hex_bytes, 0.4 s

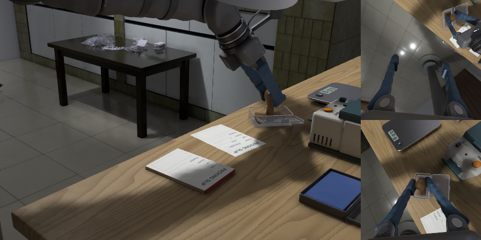R 202 301 872, 56 80 21, 36 -1 -93, 26. L 83 101 1040, 0 100 0, -30 0 -95, 124. Camera 362, 1 38 92, 100 -1 0

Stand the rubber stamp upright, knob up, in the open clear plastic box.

801806800800800800843800800800800800800000
